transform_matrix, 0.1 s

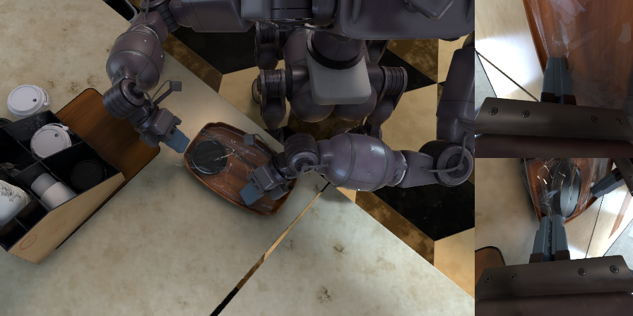R 476 -504 823, 33 65 -68, 31 60 74, 2. L 599 -350 786, 31 -64 -70, -33 62 -71, 0. Camera 901 -450 1760, -38 8 -92, 6 100 6
right matrix: -0.891 0.307 0.335 0.476 0.454 0.604 0.655 -0.504 -0.001 0.736 -0.677 0.823; gripper: 0.002
left matrix: -0.892 -0.331 0.309 0.599 -0.452 0.620 -0.641 -0.350 0.020 -0.711 -0.703 0.786; gripper: 0.000

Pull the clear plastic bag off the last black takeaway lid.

right matrix: -0.890 0.303 0.340 0.479 0.455 0.603 0.655 -0.510 -0.006 0.738 -0.675 0.832; gripper: 0.000
left matrix: -0.890 -0.333 0.312 0.601 -0.456 0.633 -0.625 -0.349 0.010 -0.699 -0.715 0.775
